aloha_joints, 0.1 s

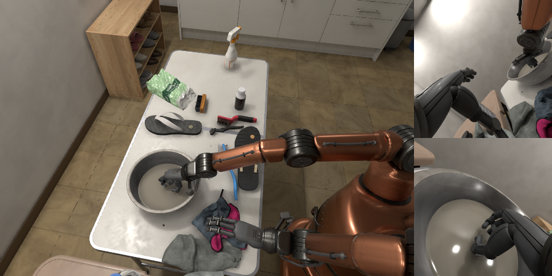R joints -12 89 -26 36 -4 13 36, 762 -51 32, 19 25 -95, 96 -26 13, 11, tips 14 23 91, 14 56 92, 6 37 62, -8 34 55. L joints -6 33 -6 134 2 -59 -18, 529 130 203, 58 -5 -81, -81 7 -58, 81, tips 13 31 89, 17 -110 89, 4 -110 91, -11 -111 88. Torso joints 32. Camera 551 380 947, 10 -61 -79, -98 -17 1
[-0.106, 0.568, -0.101, 2.346, 0.036, -1.025, -0.317, 1.00, 0.013, 0.031, 0.089, 0.017, -0.110, 0.089, 0.004, -0.110, 0.091, -0.011, -0.111, 0.088, -0.205, 1.547, -0.449, 0.626, -0.065, 0.226, 0.624, 0.14, 0.014, 0.023, 0.091, 0.014, 0.056, 0.092, 0.006, 0.037, 0.062, -0.008, 0.034, 0.055, 0.032]

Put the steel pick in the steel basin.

[-0.106, 0.568, -0.101, 2.346, 0.036, -1.025, -0.317, 1.00, 0.013, 0.031, 0.089, 0.017, -0.110, 0.089, 0.004, -0.110, 0.091, -0.010, -0.111, 0.088, -0.238, 1.463, -0.446, 0.731, -0.066, 0.210, 0.616, 0.13, 0.014, 0.023, 0.091, 0.014, 0.056, 0.092, 0.006, 0.037, 0.061, -0.008, 0.034, 0.055, 0.032]
